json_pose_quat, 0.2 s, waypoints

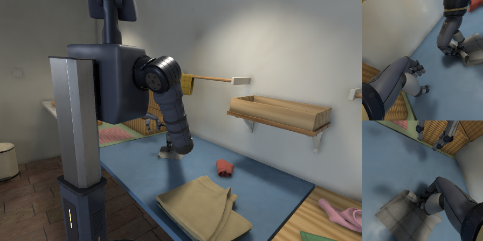R 497 31 28, -11 -4 -99, 68 73 -11, 0, tips 15 33 124, 21 47 124, 5 47 125, -13 47 122, -27 49 109. L 531 186 108, 11 -10 -99, -75 65 -15, 36, tips 15 -21 125, 21 -73 125, 4 -72 125, -13 -73 122, -27 -75 109. Base. Camera -486 -649 556, 82 50 -27, 53 -84 5
{"right": {"position": [0.497, 0.031, 0.028], "rotation": [0.045, -0.368, -0.928, 0.041], "gripper": 0.000, "thumb": [0.015, 0.033, 0.124], "index": [0.021, 0.047, 0.124], "middle": [0.005, 0.047, 0.125], "ring": [-0.013, 0.047, 0.122], "little": [-0.027, 0.049, 0.109]}, "left": {"position": [0.531, 0.186, 0.108], "rotation": [0.029, -0.413, 0.908, -0.067], "gripper": 0.036, "thumb": [0.015, -0.021, 0.125], "index": [0.021, -0.073, 0.125], "middle": [0.004, -0.072, 0.125], "ring": [-0.013, -0.073, 0.122], "little": [-0.027, -0.075, 0.109]}, "base": [0.000, 0.000, 0.000]}

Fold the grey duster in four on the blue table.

{"right": {"position": [0.497, 0.032, 0.030], "rotation": [0.042, -0.367, -0.929, 0.039], "thumb": [0.016, 0.040, 0.121], "index": [0.021, 0.055, 0.125], "middle": [0.004, 0.056, 0.125], "ring": [-0.014, 0.062, 0.123], "little": [-0.029, 0.061, 0.110]}, "left": {"index": [0.021, -0.072, 0.125]}}
